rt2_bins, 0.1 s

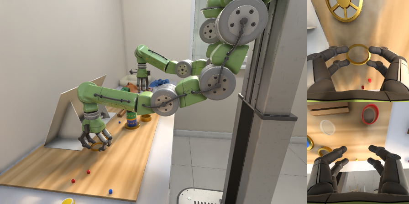R 486 -344 949, 0 0 -100, -4 -100 0, 52, tips 18 -34 146, 18 34 147, -18 34 147, -18 -34 147. L 586 162 824, 0 0 -100, -99 14 0, 43, tips 18 31 131, 18 -28 130, -18 -27 130, -18 29 131. Base. Camera 232 729 1260, 16 -93 -34, -99 -16 -2

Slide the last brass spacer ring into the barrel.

0 128 128 128 128 128 128 150 128 128 128 128 128 128 128 128 128 128 128 128 127 125 135 128 128 127 198 128 128 128 128 128 128 128 128 128 128 128 128 128 128 128
